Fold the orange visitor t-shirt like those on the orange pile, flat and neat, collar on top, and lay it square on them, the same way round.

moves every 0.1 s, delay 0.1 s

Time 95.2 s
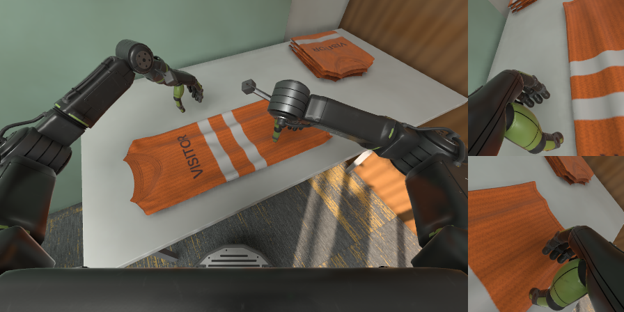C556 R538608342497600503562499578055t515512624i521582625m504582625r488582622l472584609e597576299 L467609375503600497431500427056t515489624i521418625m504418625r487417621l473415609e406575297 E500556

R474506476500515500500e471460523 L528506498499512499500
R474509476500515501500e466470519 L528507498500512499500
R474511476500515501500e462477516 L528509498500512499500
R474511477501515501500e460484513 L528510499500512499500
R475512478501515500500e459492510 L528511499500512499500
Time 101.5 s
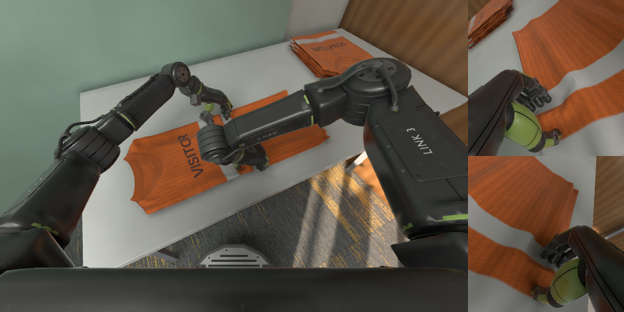C556 R514625326498600507590498543041t514517624i521573626m504573625r488572622l472571609e561551315 L489626374505600495410502456041t515483624i521427625m504426625r487428621l472426609e426581305 E500556

R498502498t501505500i500494500m500495500r500495500l500495500 Lt500495500i500504500m500504500r500505500l500505500
R498503498t500506500i500494500m500496500r500495500l500495500 L498503497i500504500m500504500r500505500l500505500
R498503498t500506500i500494500m500496500r500495500l501495500 L497503497t500495500i500504500m500504500r500505500l500505500
R498502498t501506500i500494500m500496501r500495500l501495500 L497504498t500495500i500504500m500504500r500505500l500505500
R499503498t501507500i500493500m500496501r500495500l500495500 L498504498t500495500i500505500m500504500r500505500l500505500
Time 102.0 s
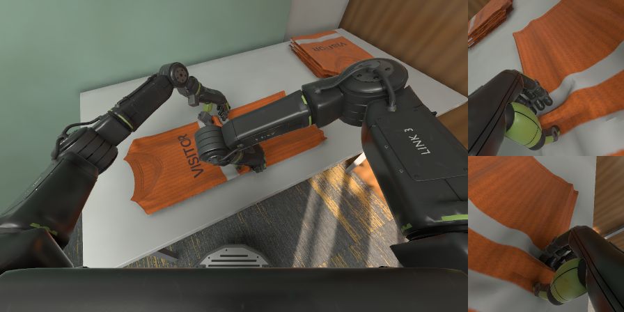C556 R513625325498600507590498543028t514523625i521565626m504566625r488564622l472563609e560551315 L488626374505600495410502457030t515478624i521433625m504432625r487436621l472434609e425581304 E500556

R499503498t501507499i500493499m500495500r500494500l500496500 L498504498t500495500i500505500m500504501r500505500l500505500
R499503498t500507500i500492500m500495500r500494500l500496500 L498504498t500495500i500505500m500504501r500505500l500505500
R498503498t500507500i500493500m500495500r500494500l500496500 L498504498t500495500i500505500m500504500r500505500l500505500
R498502498t500506500i500493499m500495500r500494500l500495500 L497504497t500494500i500506500m500505500r500505500l500505500
R499503498t500508500i500491499m500495500r500494500l500495500 L497504497t500493500i500506500m500505500r500505500l500505500
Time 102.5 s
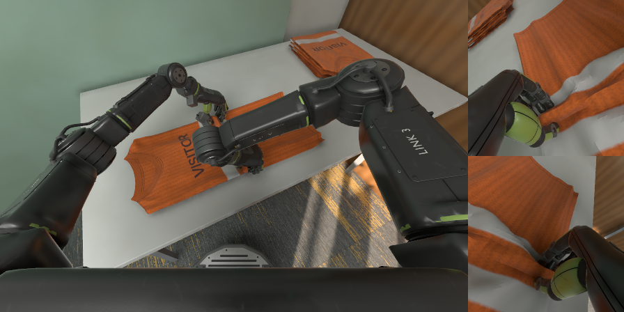C556 R511625325498600507590498543011t515530625i522555626m504558625r488554622l472555609e558551315 L487626373505600495410502457018t515473625i521440626m504438625r487444622l472443609e424581304 E500556

R499503498t500508500m500495500r500494499l500495500 L497504497t500493500i500507500m500505500r500505500l501505500
R498503497t500503499i499493499m500495500r500495499l500496500 L497504497t500493500i500507500m500505500r500505500l501506500
Ri499498499m500494499 L498504498t500492500i500508499m500505500r500505500
R499503498m500493499 Lt500491499i500509497m500506499
Rm500494499 Lt500496499m500506500
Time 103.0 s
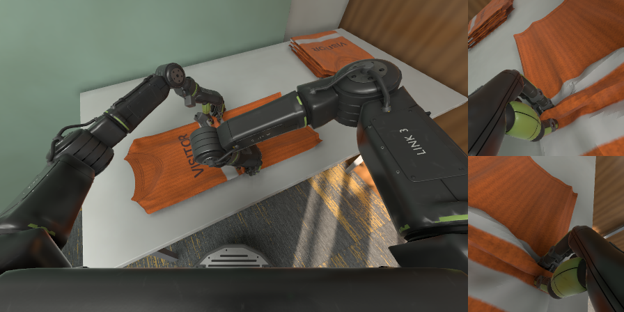C556 R511625325499600507590498543006t514530625i521551626m504552626r488547621l472549609e558552315 L486626373505600495410502457006t515468626i522448626m504445626r487452622l473451609e423582303 E500556

Rt501512497i499494498m500498498 Li499504499m500506500
Rt503529490i498486494m500495496 Li499502499m500506499
R500502499t505542481i498479490m501491494 Lt501486496i499505498m500503498
Rt507545477i499475488m501489494 Lt503470489i498514494m501506496
Lt505457479i498521490m501510494
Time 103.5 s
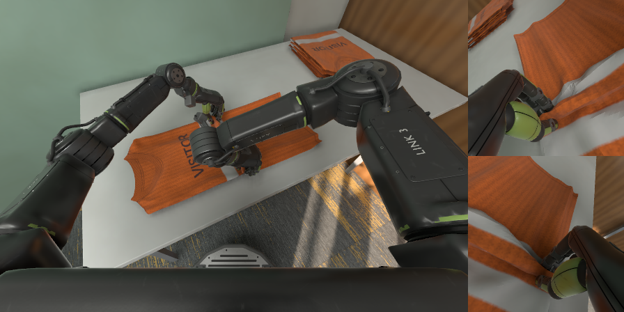C556 R511625324498600507590498543004t514533625i520551626m506552625r488547621l472549609e558552315 L486626373505600495410502457003t515466625i521448626m504448625r487453622l473451609e423582303 E500556

R501502499m499488494 Lt506455476i498524488m501512494
hold
Rt506544477i496475487m501487494
Rt506545477
R501501499t506545476 L500503498
R501499499m504487493e497494500 L500500499
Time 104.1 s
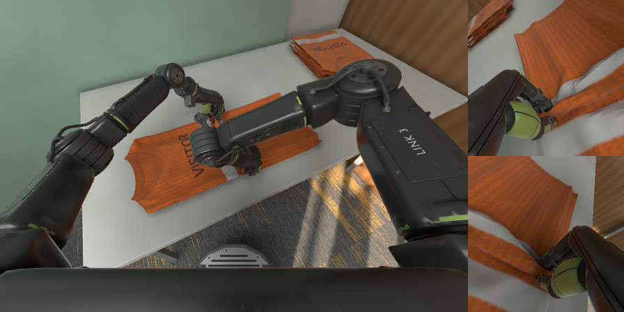C556 R511625324499600507590498543003t514533625i522550626m501551626r488547621l472549609e558552315 L486626373505600495410502457002t515464625i521447626m506447626r487453622l473451609e423582303 E500556

R501495499e498489501 L501496499
R500490498e499485500 L501491499500499501500m499513493e500496500
R500487497500499501500e500485500 L501487499500499501500e500494504
R501485497 L501484500500500501500e501492505
R501486498500500501500 L501484500500500501500
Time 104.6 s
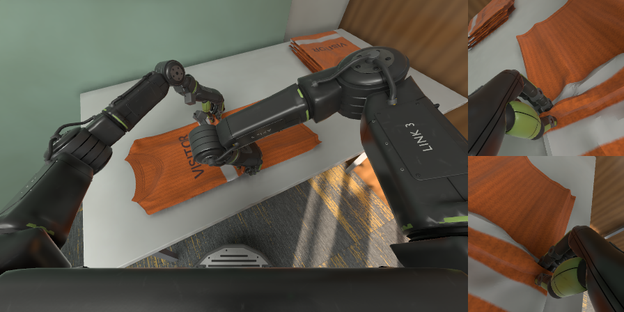C556 R511622323498600507590499544003t514533625i522550626m501551626r488547621l472549609e557547314 L486623372504600494410501456002t515464625i521447626m506447626r487453622l473451609e422580303 E500556

R501489499 L502488500499500501500
R501493499499500500500 L501492500
hold
hold
R500499499 L500498499
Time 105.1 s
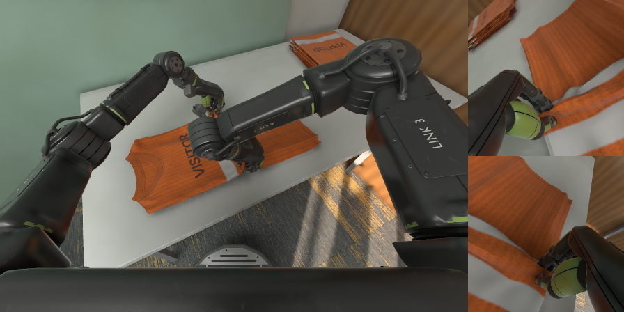C556 R511618323498600506590500544003t514533625i522550626m501551626r488547621l472549609e558544314 L486619373503600493410500456002t515464625i521447626m506447626r487453622l473451609e423578304 E500556

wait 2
L501499499
R501498499 L501498499
R501494499e501494500 L501494499e502495501
R501486499e500487500 L501486499e502487501
R500479499e500480500 L501478499e502480501
R500474499e501477500 L501473499e501477501
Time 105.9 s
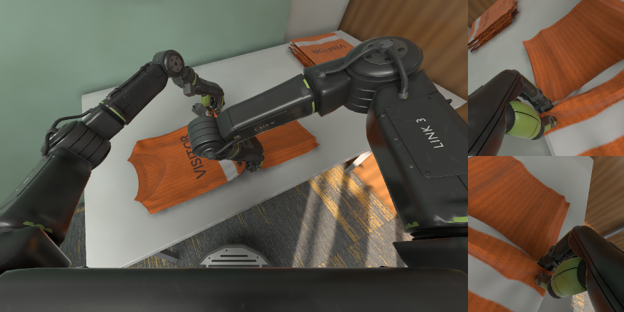C556 R511617323498600506590500544003t514533625i522550626m501551626r488547621l472549609e558543314 L486618373503600493410500456002t515464625i521447626m506447626r487453622l473451609e423577304 E500556

R501474499e501477500 L501474498e501478501
R501476499e502478500 L500477498e501479501
R501479499e501480500 L500479499e502479501
R501479499e501480500 L501479499e502479501
R501479499e501480500 L501478499e502479501
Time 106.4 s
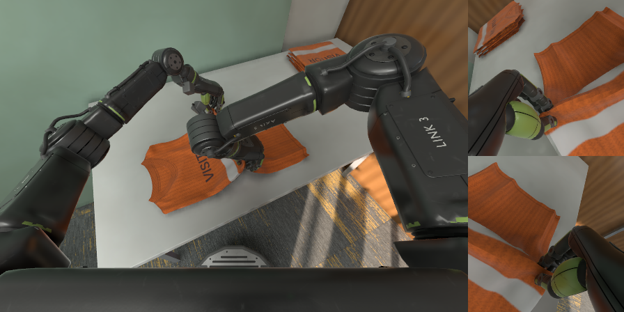C556 R511616323497600506590500544003t514533625i522550626m501551626r488547621l472549609e558542314 L486617373503600493410500456002t515464625i521447626m506447626r487453622l473451609e422577304 E500556

R500480499e500481500 L501479499e502480501
R500480499e500482500 L500480499e502481501
R501482499e500483500 L500483498e502482500
R501488498e500486500 L501487498e503484500
L501494499
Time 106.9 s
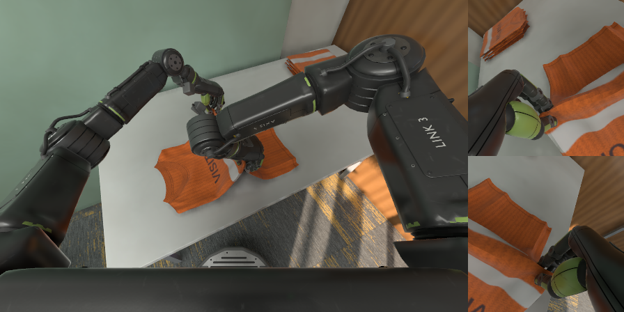C556 R511617323498600506590500544003t514533625i522550626m501551626r488547621l472549609e558544314 L486618373503600493410500456002t515464625i521447626m506447626r487453622l473451609e422578304 E500556

hold
R501499499
hold
hold
hold
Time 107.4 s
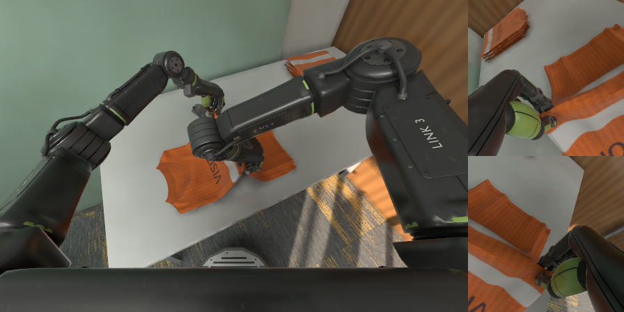C556 R511618323498600506590500544003t514533625i522550626m501551626r488547621l472549609e558544314 L486619373503600493410500456002t515464625i521447626m506447626r487453622l473451609e423578304 E500556

hold
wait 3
R501494498500500501500 L501493499500500501500
R501489498500500502500e505488499 L501488499500500502500
R502483498499500503500e505478497 L502482500499500503500
R503479498498500504500e508477496 L502478500498500504500
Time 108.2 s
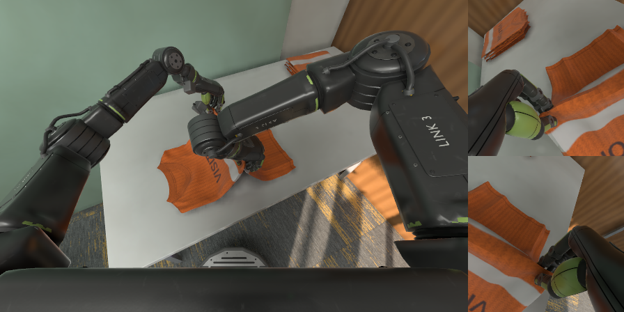C556 R511615323496600506590501544003t514533625i522550626m501551626r488547621l472549609e559541313 L486616373501600493410498456002t515464625i521447626m506447626r487453622l473451609e423576304 E500556

R502477498498500504500e512484497 L502475500498500504500
R502477498498500504500 L502475500499501503500
R502477499498500504500 L502476499499501503500
R501477499498500504500 L501476499498500504500
R501476499499501504500 L501475499498500504500
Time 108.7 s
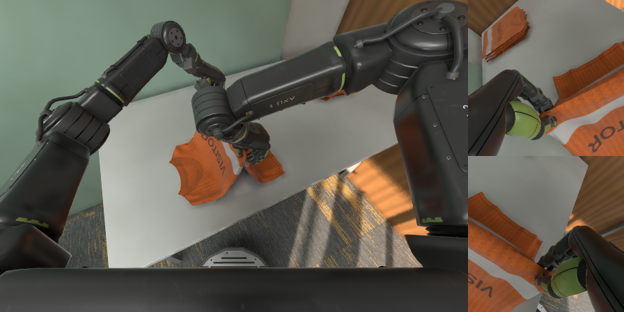C556 R511604322488599502589510544003t514533625i522550626m501551626r488547621l472549609e564532312 L486603373495599490410491457002t515464625i521447626m506447626r487453622l473451609e426569308 E500556

R501476499499500504500 L501476499498500504500
R502476499498500504500e510482493 L501476499498500504500
R502476499498500504500e508477491 L502475498498500504500
R501476499498500504500t506546476e508480491 L501475498498500504500
R501476499498500504500e508481491 L501476498498500504500
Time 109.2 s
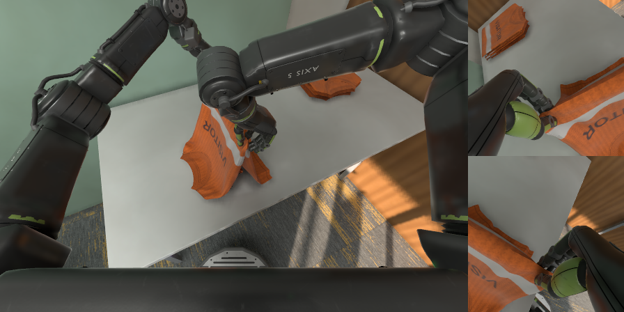C556 R511591322481598499589517543003t514533625i522550626m501551626r488547621l472549609e570523308 L486591373488598486411483457002t515464625i521447626m506448626r487453622l473451609e430559311 E500556

R501476499498499503500e506480490 L501476499499499504500
R501476500499499502500e506483491 L501476499499499503500
R501477500499498502500 L500476498499498502500
R502476500499498502500 L500476498499498502500
R504476500499498502500 L500476498500498502500
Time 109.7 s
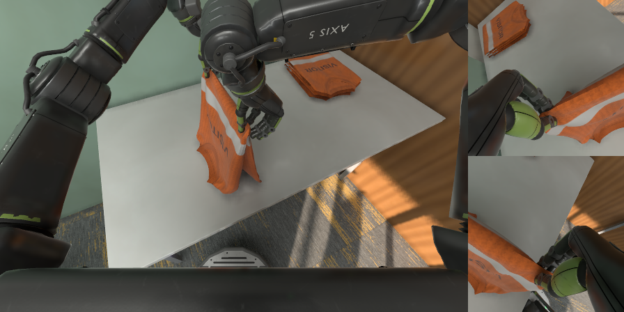C556 R511579323476597496587523544003t515533625i522550626m501551626r488547621l472549609e573514303 L486578373483597484413477455002t515464625i521447626m506448626r487453622l473451609e435550312 E500556

R504476500500498501500 L500476498500498501500
R504477501500498501500e506486490 L499476498499498501500
R504477501499498502500e505482487 L499477497499498502500
R504481500499498501500e505487490 L499481497
R503486500500499501500 L499486498500499501500
